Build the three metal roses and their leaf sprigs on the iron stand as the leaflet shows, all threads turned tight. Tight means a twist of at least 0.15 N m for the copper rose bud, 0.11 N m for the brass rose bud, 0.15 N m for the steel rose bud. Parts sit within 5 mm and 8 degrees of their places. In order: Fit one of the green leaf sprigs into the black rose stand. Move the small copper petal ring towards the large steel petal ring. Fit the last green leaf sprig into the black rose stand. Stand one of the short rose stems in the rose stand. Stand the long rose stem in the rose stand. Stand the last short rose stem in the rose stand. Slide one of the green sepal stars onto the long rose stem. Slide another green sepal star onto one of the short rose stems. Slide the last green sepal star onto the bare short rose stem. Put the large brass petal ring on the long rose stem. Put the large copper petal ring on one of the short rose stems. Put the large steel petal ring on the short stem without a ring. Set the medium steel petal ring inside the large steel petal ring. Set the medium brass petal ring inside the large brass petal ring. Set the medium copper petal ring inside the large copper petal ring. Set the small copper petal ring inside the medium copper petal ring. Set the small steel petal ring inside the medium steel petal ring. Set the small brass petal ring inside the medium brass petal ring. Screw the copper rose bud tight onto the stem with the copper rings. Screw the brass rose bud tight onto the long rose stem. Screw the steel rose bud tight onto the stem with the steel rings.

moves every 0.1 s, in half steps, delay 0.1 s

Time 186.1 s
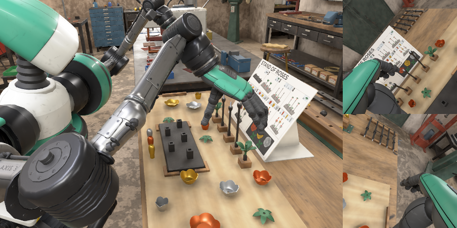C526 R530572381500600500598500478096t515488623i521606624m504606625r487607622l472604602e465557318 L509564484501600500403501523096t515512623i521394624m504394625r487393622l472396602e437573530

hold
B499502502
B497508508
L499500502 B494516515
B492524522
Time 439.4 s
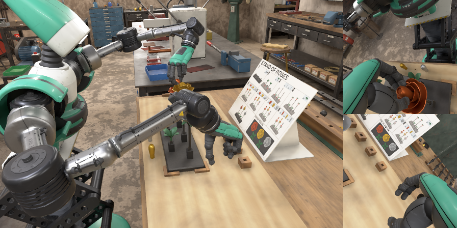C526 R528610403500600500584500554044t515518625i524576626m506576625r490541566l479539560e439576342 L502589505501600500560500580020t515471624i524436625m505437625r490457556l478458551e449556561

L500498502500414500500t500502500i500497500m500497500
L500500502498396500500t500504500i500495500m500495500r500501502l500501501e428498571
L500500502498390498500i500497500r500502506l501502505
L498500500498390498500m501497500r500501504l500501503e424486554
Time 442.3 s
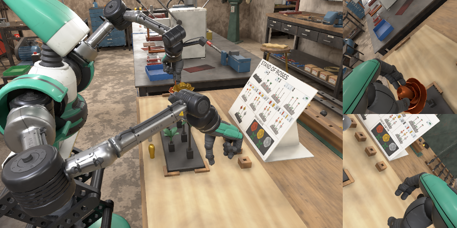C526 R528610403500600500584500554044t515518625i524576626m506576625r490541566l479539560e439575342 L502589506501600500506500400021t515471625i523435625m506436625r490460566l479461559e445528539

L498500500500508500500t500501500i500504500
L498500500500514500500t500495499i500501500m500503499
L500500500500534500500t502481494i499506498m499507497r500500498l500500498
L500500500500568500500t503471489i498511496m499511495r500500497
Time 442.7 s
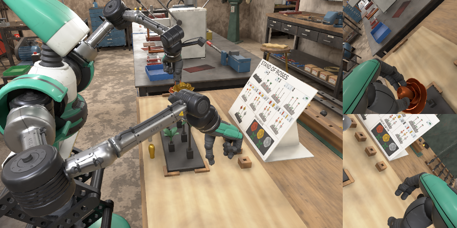C526 R528610403500600500584500554044t515518625i524576626m506576625r490541566l479539560e439575342 L502589506501600500498500400018t515470625i524437625m506438625r490460566l479461559e443527541

L500498500500594500500t501480493i499509497m500509496r500500497l501500497e459496566
L498498502500606500500t500485495i499508497m500507497r500500497
L500498502500606500500t500484494i499509497r500500497l501499498e450518587
L500498500500606500500t500482494m500508496r500500497l500500498
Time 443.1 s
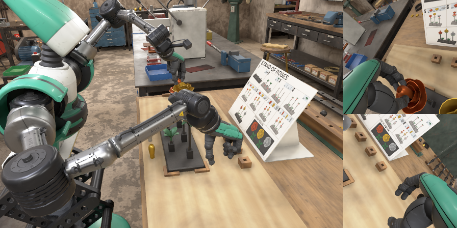C526 R528610403500600500584500555044t515518625i524576626m506576625r490541566l479539560e439575342 L502589506501600500437500423016t516468624i524436625m506439625r490460562l479460556e435529556

L500498498500606500500r500500497l500500498e450544587
L500498500500606500500l500500498
L500498500498606500500r500499497l500499498
L500498500498606500500e465562561
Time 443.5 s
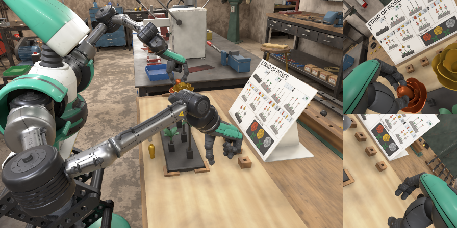C526 R528610403500600500584500554044t515518625i524576626m506576625r490541566l479539560e439576342 L502589505500600500401501487016t516468624i524437625m506438625r490460559l479460553e425540573

L500498500498606500500
L500498500500606500500i498509497r499499499l500499499
L500498500498606502500
L500498500498608502500e528536499
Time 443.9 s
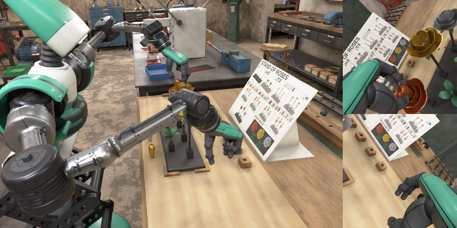C526 R528609403500600500584500554044t515518625i524576626m506576625r490541566l479539560e439575342 L502589506501600501419500558016t516468624i524437625m507438625r490459557l478459552e424550579

L500498500498608502500r500498499
L500498498498608502500
L500498498498606502500e567514459
L498498498500606502500
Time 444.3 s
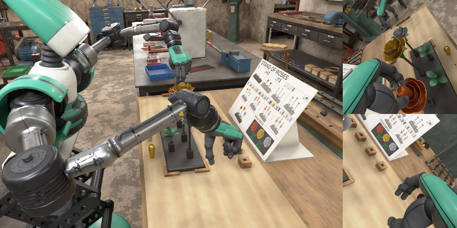C526 R528610403500600500584500554044t515518625i524576626m506576625r490541566l479539560e439576342 L502589506502600500481500598016t516468624i524437625m506439625r490457556l478458551e434555575

L498498498500608502500
L498498498500608502500t500481493e575502426
L498498498500588502500
L496498498502548502500
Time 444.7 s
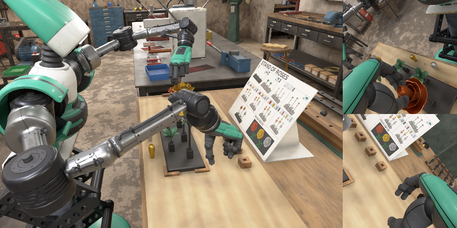C526 R529609403500600500584500554044t515518625i524576626m506576625r490541566l479539560e439575342 L503589506502600499553500585016t516468624i524437625m506439625r490457556l478458551e448556562

L496498500502516502500
Li499510497
hold
hold
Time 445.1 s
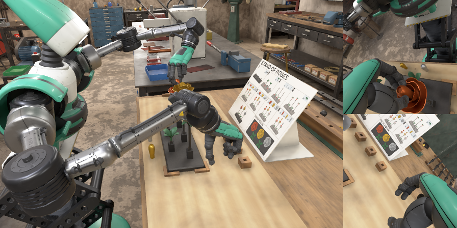C526 R528610403500600500584500554044t515518625i524576626m506576625r490541566l479539560e439575342 L502589506501600499564500577015t516468624i524437625m507438625r490457556l478458551e449556560

L500498498500498500500t500484495i498508498m499507498
L500498500500496500500t500494498i499503499m500503499
L498498500500490500500t500501500i500499500m501500500
L498498500500478500500t500501500m500499500
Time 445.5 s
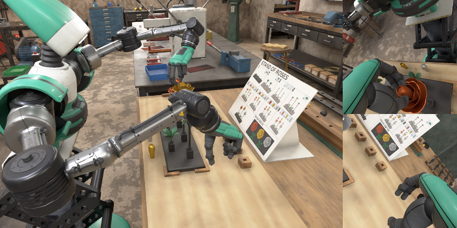C526 R528610403500600500584500554044t515518625i524576626m506576625r490541566l479539560e439575342 L502589506501600499562500578017t515469624i524436625m506438625r490457556l478458551e449556561

L500498500500444500500t500501500i500498500m500498500
Re500502500 L500498502500410500500t500501500i500498500m500498500e441494562
L498498502498392500500t501503500i500496500m500496500
L498498502498386500500e421484562
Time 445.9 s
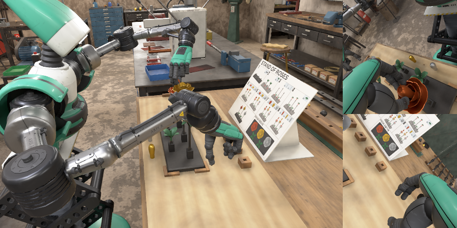C526 R529610403500600500584500554044t515518625i524576626m506576625r490541566l479539560e439576342 L503589506501600500521499598021t515471624i524434625m507435625r490457556l478458551e439555571

L500500500498386498500t500503500i500499500m500497500r500501502l500501502
L500498498498388498500r500502506l500501503
L498500498498390498500r500501504l501503504
L498498500498392498500m500499500r500503504l501501505e459464508
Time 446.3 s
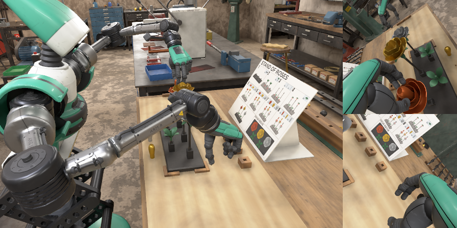C526 R528610403500600500584500554044t515518625i524576626m506576625r490541566l479539560e439576342 L502589506500600500445500583027t516474624i524432625m507432625r490458560l478460554e425552579

L500498500500392498500t500501500r500502504
L500498500500392498500l500500503e495444475
L500500498500390498500i500499500r500500502
L500500500500388500500r500500502l500500501e526432443
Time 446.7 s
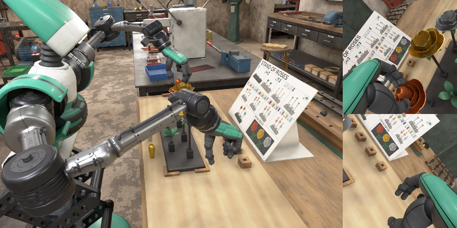C526 R528610403500600500584500554044t515518625i524576626m506576625r490541566l479539560e439576342 L502589506500600499402501522029t515475624i524432625m507431625r490461564l479461558e423541575

L502498500502388500500
L502498500502386498500r500499501e557452420
L500500500502386498500
L500502500502386500500
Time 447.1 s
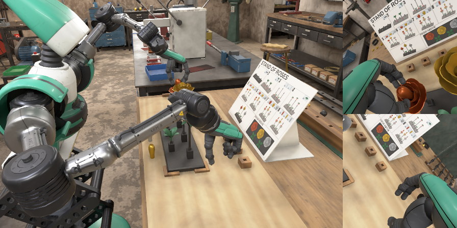C526 R528609403500600500584500554044t515518625i524576626m506576625r490541566l479539560e439576342 L502589505501600498416500445029t515475624i524431625m507431625r490460566l478461559e433531561

L500500500502388502500e549468401
L498498500502390502500
L498496500502422500500
hold
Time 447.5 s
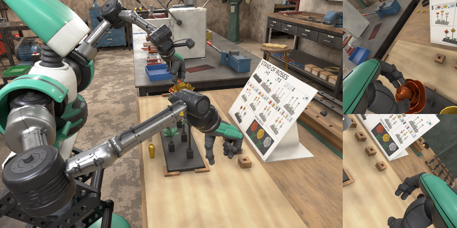C526 R528610403500600500584500554044t515518625i524576626m506576625r490541566l479539560e439576342 L502589505501600499478499402029t515475624i524431625m507431625r490460566l478461559e442528544

hold
hold
L498500500
hold
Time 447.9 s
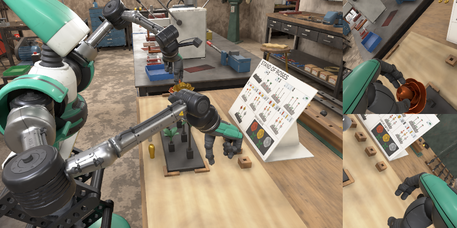C526 R528609403500600500584500554044t515518625i524576626m506576625r490541566l479539560e439576342 L502589506501600499485499401029t515475624i524431625m507431625r490460566l478461559e443528544

hold
L500502500500498500500
hold
hold
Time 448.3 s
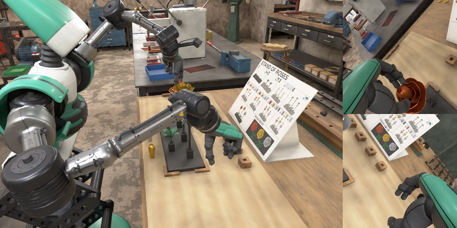C526 R528610403500600500584500554044t515518625i524576626m506576625r490541566l479539560e439576342 L502589506501600499486500401029t515475624i524431625m507431625r490460566l478461559e443528543

hold
L500498500500502500500t500496500i500504500m500505500
hold
L500498500500504500500t500496500i500504500m500505500
L500500500500506500500t500496500i500504500m500505500
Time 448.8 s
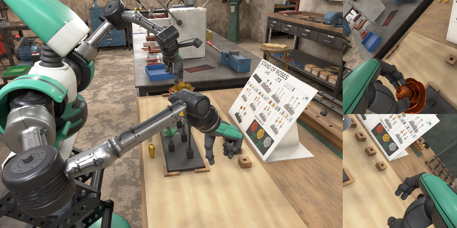C526 R528610403500600500584500554044t515518625i524576626m506576625r490541566l479539560e439576342 L502589506501600499485500401022t516472624i524434625m507435625r490460566l478461559e443528544

L498500500500512500500i500504500
L498498500500522500500t500495499i499502500m500503499e487494513
L500500500500554500500t501481494i498507498m499508496r500500498l501500498
L500500500500584500500t502471488i498513495m499513493r500500497
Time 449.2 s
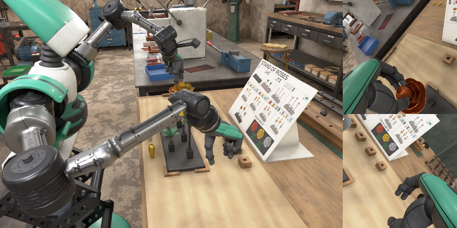C526 R528610403500600500584500554044t515518625i524576626m506576625r490541566l479539560e439576342 L502589505501600499472500404018t516470624i524437626m507438626r490460566l478461559e440528547

L498498502500600500500t502475490i498512495m499512494r500500497l501500497e455514580
L498498502500602500500t501476491i498513496m500512495r500500497
L500498500500604500500t501477491r500500497l500500498e450536585
L500498500500604500500t500478492i498512496r500500497l500500498
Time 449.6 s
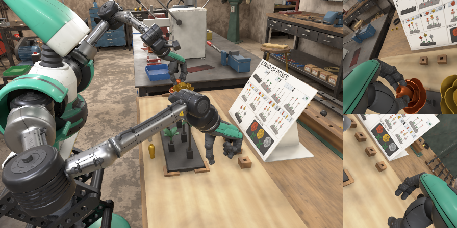C526 R528609403500600500584500554044t515518625i524576626m506576625r490541566l479539560e439576342 L502589506500600500417500445015t516468624i524437625m506439625r490460562l479461556e431532564

L500498500500604500500t500480493i498511497m499511496r500500497l500500498
L500498500498604500500t500482494i499510497m499510496r500499497l500499498e461560564
L500498500498604500500t499483494i499509497m500509496l500499498
L500500500498604500500t499485495i499508497m500508497l500499498
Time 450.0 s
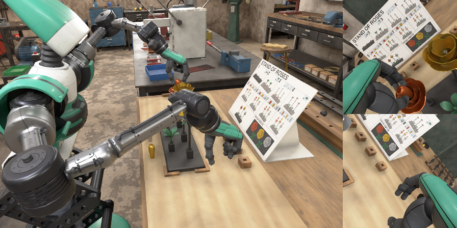C526 R528610403500600500584500554044t515518625i524576626m506576625r490541566l479539560e439576342 L502589505500600500401500516015t516469624i524437625m506439625r490460558l479460553e423544577

L500500500498604500500t499486496i499507498m500507497r499499499
L500498500498602500500l500499499e515538508
L500498500498602502500r500499499
L500500498500604502500r500499499
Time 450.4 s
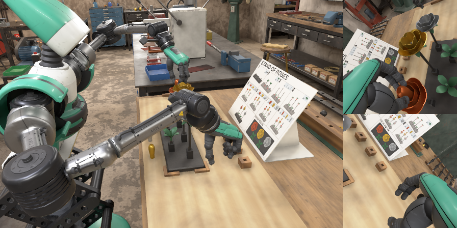C526 R528610403500600500584500554044t515518625i524576626m506576625r490541566l479539560e439576342 L502589506501600500437501577016t516469624i524438625m506439625r490458557l478459551e426553579

L500500498500606502500e560518468
L500498498498606502500t500487496i498506498r500499499
L498498498498604502500m500506497
L498500498500604502500i499506498e569506437
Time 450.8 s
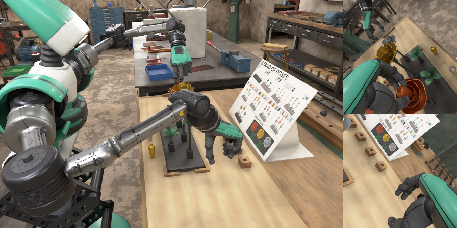C526 R528609403500600500584500554044t515518625i524576626m506576625r490541566l479539560e439575342 L502589506501600500506500600016t516469624i524437625m506439625r490457556l478458551e439556571

L498500500502604500500
L498498498502598500500t500486496i499507498m500507498
L498498498500564502500t500484495m500508497
Li498508498
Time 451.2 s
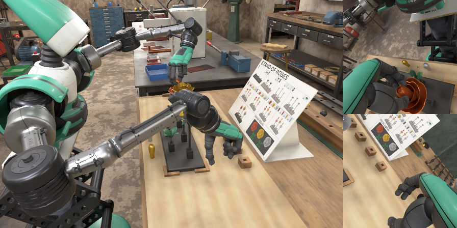C526 R528610403500600500584500554044t515518625i524576626m506576625r490541566l479539560e439576342 L502589505502600499568500573016t516469624i524437625m506438626r490457556l478458551e451557559

Lt499487496i499506498m499507497
L498498502502500500500t499490497i499505498m499506498
Lm500505498
hold
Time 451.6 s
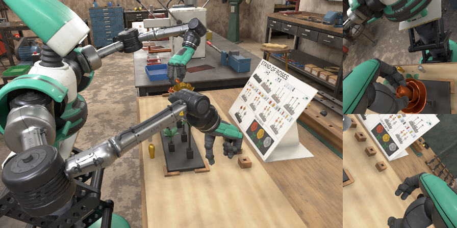C526 R528609403500600500584500554044t515518625i524576626m506576625r490541566l479539560e439576342 L502589506501600499572500570016t515469624i524437625m506438626r490457556l478458551e451557558

Lt500492498i499504499m500504498
L500498500500498500500t500497500i500501500m500502500
L500498500500496500500t500501500i500499500m499500500
L500500500500490500500t500501500i500499500m500499500
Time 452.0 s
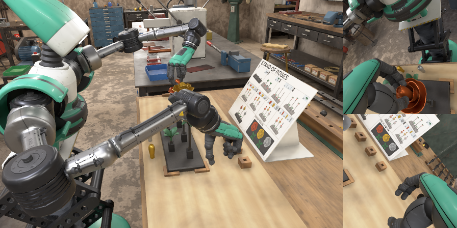C526 R528610403500600500584500554044t515518625i524576626m506576625r490541566l479539560e439576342 L502589506501600499571500570018t515470625i524437625m506438626r490457556l478458551e451557558

L498500500500478500500t500502500i500498500m500498500e488496517
L498500502500446500500t500502500i500497500m500497500
L500498502500414500500t500504500i500496500m500494500r500501501l500501501e445494564
L500498502498398500500r500503503l500500503
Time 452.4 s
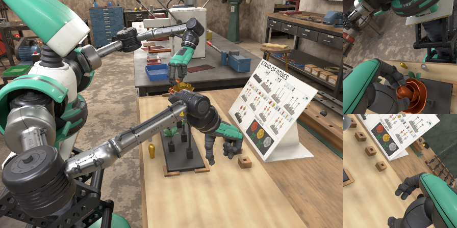C526 R529610403500600500584500554044t515518625i524576626m506576625r490541566l479539560e439576342 L502589505501600500550500587023t515473625i524434625m506435626r490457556l478458551e445557565

L498498500498394498500r500502506l500501503e422490568
L498498500498394498500m500499499r500501504l501502506
L498498500498392500500r500500503
L500498500498392500500r500500502l500500503e436478533
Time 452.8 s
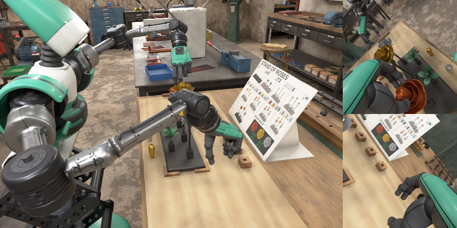C526 R528609403500600500584500554044t515518625i524576626m506576625r490541566l479539560e439576342 L502589506501600500478500597029t515475625i524432625m506431625r490460561l479461557e431555577

L500498500498394498500r500500502l500500502
L500498500500394498500r500500502
L498500498500394498500r500500502e479456492
L500498498500394498500r500500502
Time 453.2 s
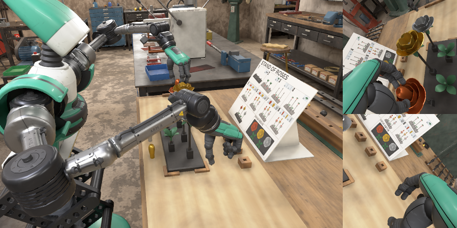C526 R528609403500600500584500554044t515518625i524576626m506576625r490541566l479539560e439576342 L502589506500600500417500555029t515475625i524431625m506431625r490460564l478461559e423547579

L500498500500392498500
L502498500500392498500e526434445
L500498500502392498500
L500498500502392500500e545436416
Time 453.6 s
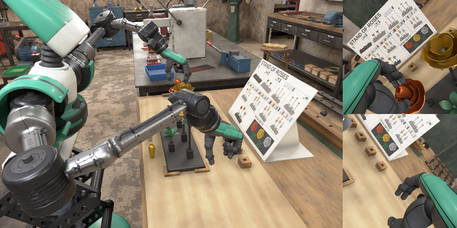C526 R528610403500600500584500554044t515518625i524576626m506576625r490541566l479539560e439576342 L502589506501600498401500483029t515475625i524431625m506431625r490460566l478461559e427535569

L500498500502392500500
L500500500502394500500e551458407
L500500500502394500500
L500498500502394500500e548486411
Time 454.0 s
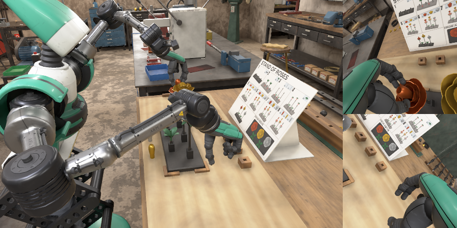C526 R528610403500600500584500554044t515518625i524576626m506576625r490541566l479539560e439575342 L502589506501600498440499420029t515475625i524431625m506431625r490460566l478461559e437527551

L498500500502400502500
L498500498502434502500
hold
hold
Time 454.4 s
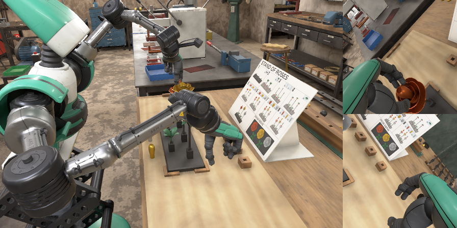C526 R529610403500600500584500554044t515518625i524576626m506576625r490541566l479539560e439576342 L502589505501600499493499400029t515475625i524431625m506431625r490460566l478461559e443527541

L498500502500500500500
hold
Lt500496500i500503500m501502500
Lt500494500i500505500m501504500
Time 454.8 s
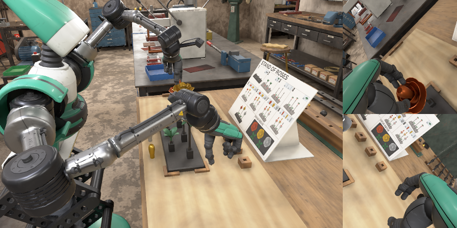C526 R528609403500600500584500554044t515518625i524576626m506576625r490541566l479539560e439576342 L502589505501600499493499400029t515475625i524432625m506431625r490460566l478461559e443527541

L500498502500502500500i500505500m500504500
L500498502500504500500t500495500i500505500m500504500
L500498500500506500500t500500499i500501500m500504500
L498500500500512500500t500498499i500501499m500499500
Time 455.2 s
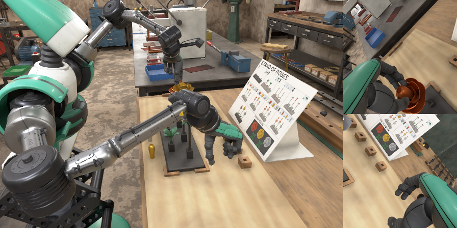C526 R528610403500600500584500554044t515518625i524576626m506576625r490541566l479539560e439576342 L502589506501600499491499400019t515470625i524436626m506436625r490460566l478461559e443527542

L498500500500522500500t501486496i499507498m500504498r500500499l500500499
L500498500500550500500t503475492i498512496m499509496r500500497l501500497e479494530
L500498500500576500500t503473489i497514495m499512495
L498498500500590500500i497515495r500500497l501499497
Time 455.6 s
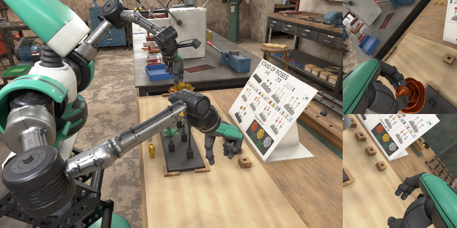C526 R529610403500600500584500554044t515518625i524576626m506576625r490541566l479539560e439576342 L503589505500600500466500406015t515467624i524437625m506437624r490460564l479461557e439527548

L498498500500594500500t502474490m500512495r500500497e457516576
L500498500500594500500t502476490m500511495r500500497l500500498
L500498500500588500500t502477491i498514495m500510496r500500497l500500498
L500498500500558498500t502479492i498513496m500509496l500500498
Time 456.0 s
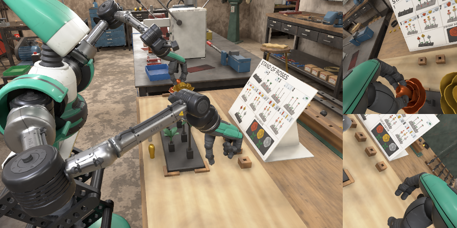C526 R528609403500600500584500554044t515518625i524576626m506576625r490541566l479539560e439576342 L502589505500600500416500446015t515467624i524437625m506437624r490460560l479460555e431532563

Lt501481493i498512496r500499498l500499498
Lt501485495i498510497m500507498r500499498l500499498
Lt500488497i499508498m500505499
Lt500489497r499499499l500499499
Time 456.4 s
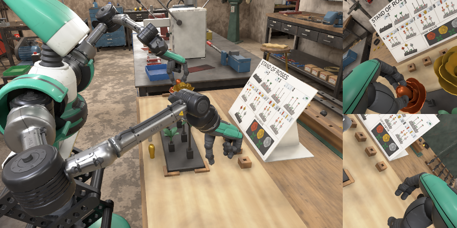C526 R528610403500600500584500554044t515518625i524576626m506576625r490541566l479539560e439576342 L502589505501600500407501462016t515468624i524437625m506437625r491459557l479459552e429534566

Li499507498m500504498l500499499
L498498502t500489497r499499499
L500498502t500490497i498506498r500498499
L500498502
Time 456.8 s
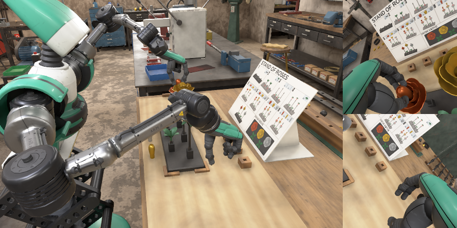C526 R528610403500600500584500554044t515518625i524576626m506576625r490541566l479539560e439576342 L502589506501600500408501462016t515468624i524437626m506437625r490458556l478458551e429534566

Li499506498e496494498
Lt500489497
Lt501488497i499507498
L500498500500502500500t501481494i498510497m500508497
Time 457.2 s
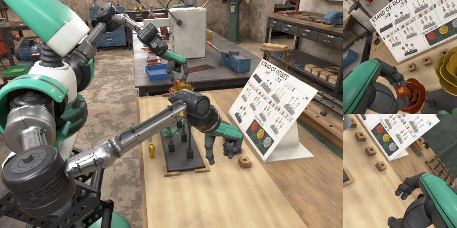C526 R528610403500600500584500554044t515518625i524576626m506576625r490541566l479539560e439576342 L502589506501600500408501462016t515469624i524437625m506437625r490457556l478458551e429533566

L500498500500506500500t502475490i498513495m500511495
L500498500500514500500t502475490i498514495
L498498500500522500500t502474490i497515495m499512495
L498498500500542500500
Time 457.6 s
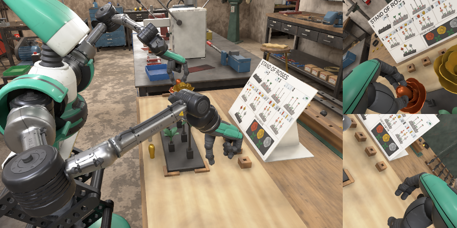C526 R528610403500600500584500554044t515518625i524576626m506576625r490541566l479539560e439576342 L503589506501600500405501468015t515467624i525438625m507437625r490457556l478458551e428535568

L498498500500574502500
L500498500500596502500t503473489m500512495e468552553
L500498502498604500500t503469487i497517494m500514494
L500498502498604500500t504466484i497519492m500515492
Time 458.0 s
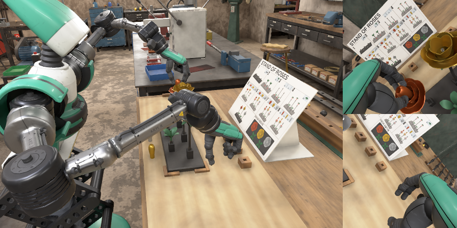C526 R528610403500600500584500554044t515518625i524576626m506576625r490541566l479539560e439576342 L502589506500600500402500521015t515468624i524438625m506438625r490457556l478458551e423544577

L500498500500606500500t504465483i497520492m500516492
L500498498498584500500
L500498498498544500500e508512501
hold
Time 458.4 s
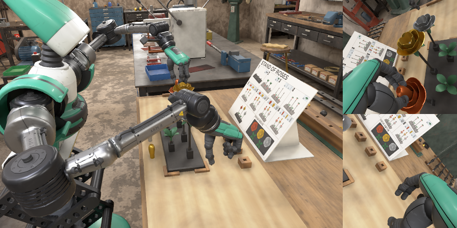C526 R529610403500600500584500554044t515518625i524576626m506576625r490541566l479539560e439576342 L503589506501600500434501575014t515467624i524438625m506438624r490457556l478458551e424552579

L498498498500502500500t502471488i498516494m499513494
hold
L500498500t503468485i497518493m499514493
Lt503465483i496520492m500516492
L500498500500502500500
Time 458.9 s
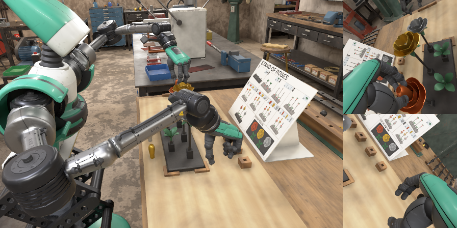C526 R528609403500600500584500554044t515518625i524576626m506576625r490541566l479539560e439576342 L502589506501600500435501576014t515467624i525438625m505438624r490457556l478458551e424551579

L500498500500506500500
L498498498500512500500
L498498498500522500500
L498498500500534500500
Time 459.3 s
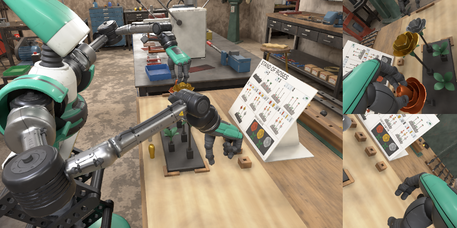C526 R528610403500600500584500554044t515518625i524576626m506576625r490541566l479539560e439576342 L502589506501600500440501580014t515467624i525439625m506438624r490457556l478458551e426552579

L498498500500548500500
L500498498500558500500
L500498498500562500500e537504478
L498498498500550500500
